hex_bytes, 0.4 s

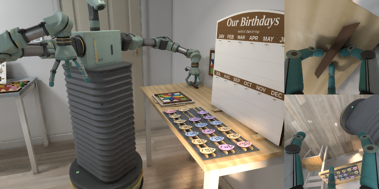R -329 209 893, 0 100 0, 66 0 75, 142, tips 0 -82 147, 71 41 147, -71 41 147. L 405 461 1624, 0 100 0, 42 -1 91, 45, tips 0 30 133, 26 -15 133, -27 -15 133. Base. Camera 468, -1 31 95, 100 4 0

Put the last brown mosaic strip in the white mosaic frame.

800800800800800800000800800800800800800800800800800800800800800800C848007928057AD83A7FF84F8267FA800800800
